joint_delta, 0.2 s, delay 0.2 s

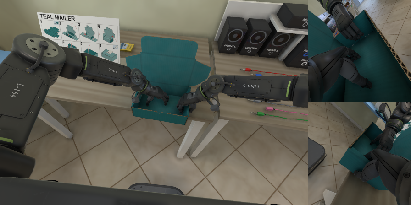R joints 85 38 -119 90 -61 35 128, 474 -108 827, -8 -6 -100, 10 99 -7, 11, tips 13 30 103, 17 53 104, 3 54 104, -10 55 101, -23 55 92. L joints 89 21 -131 80 -34 19 115, 515 29 813, 0 -2 -100, -18 98 -2, 77, tips 13 7 104, 18 -81 105, 4 -83 104, -11 -84 102, -23 -84 88. Torso joints 739. Base. Head 5 55. Camera 120 5 1398, 57 5 -82, 9 -100 0

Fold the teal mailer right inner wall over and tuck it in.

R479517526495523502459489t505534481i500481494m500489497r500496500l500495500 L483491499480499505495498t500497501i500498500m500499501r500500500l500499500 T499
